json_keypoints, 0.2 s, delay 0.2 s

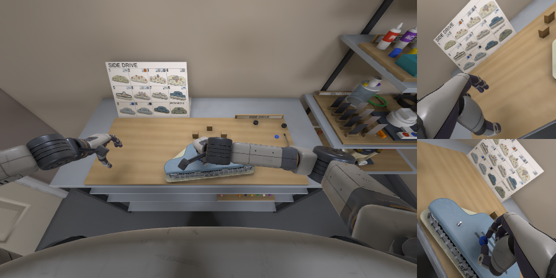R 425 29 118, -1 -1 -100, 90 44 -1, 7, tips 18 31 107, 18 61 109, 6 45 63, -10 43 56, -22 42 51. L 421 371 154, 0 0 -100, -100 1 0, 77, tips 15 -1 124, 23 -92 126, 6 -93 125, -10 -40 66, -22 -39 60. Base. Head 0 54. Camera 123 0 675, 58 0 -81, 0 -100 0
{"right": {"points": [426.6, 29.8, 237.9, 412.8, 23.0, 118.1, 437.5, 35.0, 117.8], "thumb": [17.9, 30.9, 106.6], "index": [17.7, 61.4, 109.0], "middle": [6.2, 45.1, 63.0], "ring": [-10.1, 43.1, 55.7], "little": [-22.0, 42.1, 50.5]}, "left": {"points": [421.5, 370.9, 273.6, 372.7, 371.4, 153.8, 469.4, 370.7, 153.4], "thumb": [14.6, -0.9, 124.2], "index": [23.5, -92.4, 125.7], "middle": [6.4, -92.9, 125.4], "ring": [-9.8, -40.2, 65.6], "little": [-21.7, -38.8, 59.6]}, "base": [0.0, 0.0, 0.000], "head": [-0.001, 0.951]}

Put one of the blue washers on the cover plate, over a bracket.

{"right": {"points": [416.7, 90.0, 240.0, 406.6, 85.2, 120.1, 424.2, 94.7, 119.9], "thumb": [17.6, 34.4, 104.0], "index": [19.7, 54.4, 105.0], "middle": [6.2, 44.3, 62.7], "ring": [-10.2, 43.3, 55.6], "little": [-21.7, 42.1, 50.4]}, "left": {"points": [421.3, 371.4, 274.0, 372.4, 371.7, 154.2, 469.3, 371.0, 153.8], "index": [23.5, -92.3, 125.7], "middle": [6.4, -93.4, 125.3], "ring": [-9.9, -40.1, 65.3], "little": [-20.8, -38.8, 59.5]}, "base": [0.0, 0.1, 0.000], "head": [-0.003, 0.950]}
